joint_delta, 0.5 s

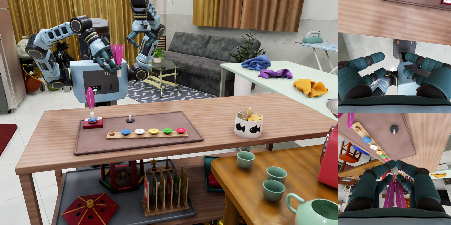R joints 140 16 -109 65 -41 70 83, 538 20 1082, 36 50 -79, -82 58 0, 0, tips 19 -5 130, 19 8 130, -19 10 132, -19 -11 132. L joints 170 21 -135 70 -25 115 -57, 367 183 1133, 0 0 -100, 0 -100 0, 35, tips 19 25 110, 19 -25 110, -19 -25 110, -19 25 110. Torso joints 459. Base. Camera 1662 -140 1332, -87 31 -37, 34 94 0

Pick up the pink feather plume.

R499499500499500500500500t500503499i500497499m500492497r500508497 L499500500500500500500500t500500500i500500500m500500500r500500500 B491552335
